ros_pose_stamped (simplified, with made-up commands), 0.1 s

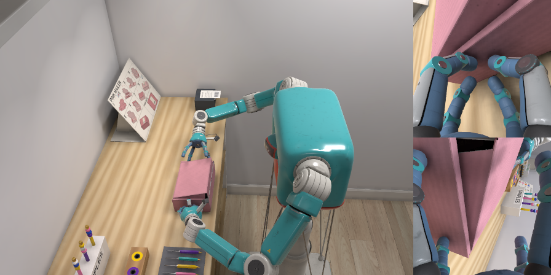R 456 -145 949, 2 92 -39, 77 23 59, 126, tips 0 -74 122, 73 0 123, 0 73 123, -74 0 123. L 471 99 903, 20 -87 -44, -98 -22 -1, 23, tips 0 18 123, 16 0 122, 0 -19 123, -19 0 123. Base. Camera 268 1186 2196, 8 -76 -64, -100 -6 -5
right_pose: {position: {x: 0.4559, y: -0.1450, z: 0.9491}, orientation: {x: -0.360, y: -0.751, z: -0.503, w: 0.230}}
right_gripper: {position: 0.1261}
right_thumb: {thumb_x: 0.0000, thumb_y: -0.0743, thumb_z: 0.1220}
right_index: {index_x: 0.0726, index_y: 0.0000, index_z: 0.1231}
right_middle: {middle_x: 0.0000, middle_y: 0.0728, middle_z: 0.1229}
right_ring: {ring_x: -0.0739, ring_y: 0.0000, ring_z: 0.1225}
left_pose: {position: {x: 0.4713, y: 0.0988, z: 0.9034}, orientation: {x: 0.662, y: -0.531, z: 0.416, w: 0.327}}
left_gripper: {position: 0.0234}
left_thumb: {thumb_x: 0.0000, thumb_y: 0.0181, thumb_z: 0.1226}
left_index: {index_x: 0.0163, index_y: 0.0000, index_z: 0.1221}
left_middle: {middle_x: 0.0000, middle_y: -0.0187, middle_z: 0.1229}
left_ring: {ring_x: -0.0188, ring_y: 0.0000, ring_z: 0.1231}
base: {forward: 0.0000, left: 0.0000, turn_left: 0.000}

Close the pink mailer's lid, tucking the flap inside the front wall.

right_pose: {position: {x: 0.4631, y: -0.1423, z: 0.9580}, orientation: {x: -0.389, y: -0.731, z: -0.486, w: 0.279}}
right_thumb: {thumb_x: 0.0000, thumb_y: -0.0708, thumb_z: 0.1233}
right_index: {index_x: 0.0730, index_y: 0.0000, index_z: 0.1228}
right_ring: {ring_x: -0.0714, ring_y: 0.0000, ring_z: 0.1235}
left_pose: {position: {x: 0.4730, y: 0.0956, z: 0.9119}, orientation: {x: 0.686, y: -0.512, z: 0.374, w: 0.357}}
left_gripper: {position: 0.0246}
left_thumb: {thumb_x: 0.0000, thumb_y: 0.0197, thumb_z: 0.1233}
left_index: {index_x: 0.0219, index_y: 0.0000, index_z: 0.1247}
left_middle: {middle_x: 0.0000, middle_y: -0.0187, middle_z: 0.1236}
left_ring: {ring_x: -0.0197, ring_y: 0.0000, ring_z: 0.1233}
base: {forward: 0.0002, left: 0.0000, turn_left: 0.000}
